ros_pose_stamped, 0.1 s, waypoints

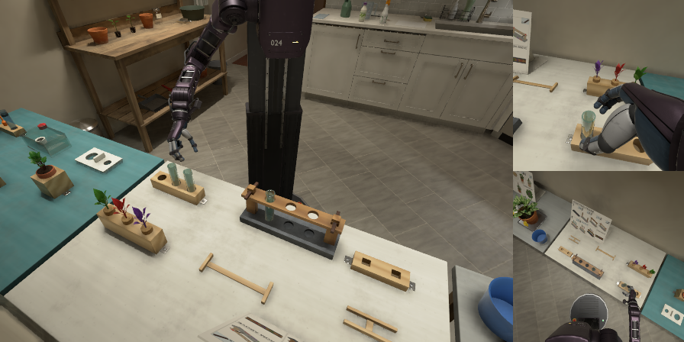R 299 -346 175, 36 40 -84, 74 -67 0, 50, tips 13 8 105, 20 70 105, 5 70 106, -8 34 55, -18 33 50. Base. Camera 1035 -156 724, -75 5 -66, 7 100 0
pose: {position: {x: 0.2989, y: -0.3455, z: 0.1754}, orientation: {x: -0.877, y: -0.388, z: -0.258, w: 0.115}}
gripper: {position: 0.0497}
thumb: {thumb_x: 0.0128, thumb_y: 0.0081, thumb_z: 0.1048}
index: {index_x: 0.0203, index_y: 0.0705, index_z: 0.1052}
middle: {middle_x: 0.0055, middle_y: 0.0704, middle_z: 0.1057}
ring: {ring_x: -0.0085, ring_y: 0.0342, ring_z: 0.0553}
little: {little_x: -0.0183, little_y: 0.0331, little_z: 0.0496}
base: {forward: 0.0000, left: 0.0000, turn_left: 0.000}

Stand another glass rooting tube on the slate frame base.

pose: {position: {x: 0.2805, y: -0.4105, z: 0.1673}, orientation: {x: -0.888, y: -0.363, z: -0.262, w: 0.106}}
thumb: {thumb_x: 0.0126, thumb_y: 0.0073, thumb_z: 0.1047}
index: {index_x: 0.0203, index_y: 0.0706, index_z: 0.1052}
middle: {middle_x: 0.0055, middle_y: 0.0702, middle_z: 0.1057}
ring: {ring_x: -0.0085, ring_y: 0.0343, ring_z: 0.0549}
little: {little_x: -0.0181, little_y: 0.0332, little_z: 0.0494}
base: {forward: 0.0001, left: 0.0002, turn_left: 0.000}
